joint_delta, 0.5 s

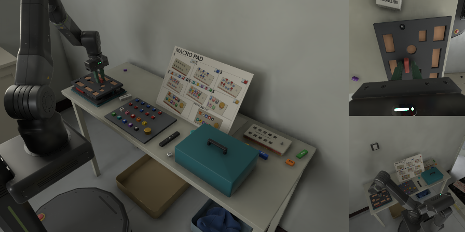R joints -41 48 90 0 42 129, 476 273 71, 0 0 -100, -100 -3 0, 22. Torso joints 450. Base. Camera -122 -829 759, 57 54 -62, 68 -73 -1

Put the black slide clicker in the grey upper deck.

R511463510500528469500 B500500500
